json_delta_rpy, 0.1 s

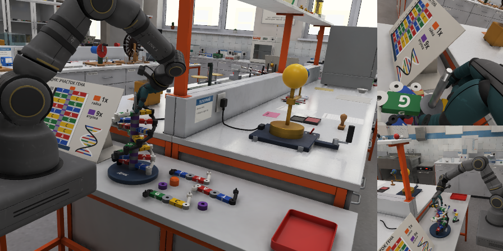R 471 35 237, -33 28 -90, 65 76 0, 25, tips 13 14 104, 13 65 105, 5 37 62. Base. Camera -341 -646 487, 83 49 -27, 52 -85 7

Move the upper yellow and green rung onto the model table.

{"arm": {"grip": 0.22}}
